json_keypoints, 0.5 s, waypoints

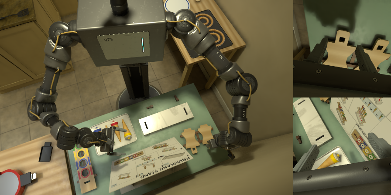R 507 -69 211, 7 70 -71, 100 -9 0, 110. L 547 446 68, 0 0 -100, 15 -99 0, 62. Base. Camera 642 73 1149, -37 0 -93, 8 100 -3
{"right": {"points": [498.7, -153.9, 296.2, 442.2, -63.2, 211.4, 571.6, -75.5, 211.5]}, "left": {"points": [546.8, 445.5, 188.4, 553.2, 405.2, 68.3, 540.8, 486.3, 68.4]}, "base": [0.0, 0.0, 0.000]}

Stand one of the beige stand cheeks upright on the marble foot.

{"right": {"points": [498.8, -153.6, 296.3, 442.2, -63.0, 211.4, 571.6, -75.3, 211.6]}, "left": {"points": [546.6, 444.5, 135.1, 553.0, 404.1, 15.0, 540.6, 485.2, 15.1]}, "base": [-0.1, 0.0, 0.000]}
